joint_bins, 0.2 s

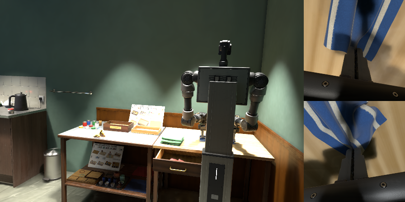R joints 12 -2 -23 83 28 -85 -83, 505 -161 851, 18 -2 -98, 96 -21 18, 2. L joints 9 0 -19 87 -11 -86 -54, 486 135 851, 17 -2 -98, -98 -11 -17, 3. Torso joints 939. Base. Camera -1644 58 1423, 95 28 -12, 28 -96 3

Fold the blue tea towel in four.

131 124 135 117 123 135 126 7 133 128 127 116 129 131 128 8 128 128 128 128
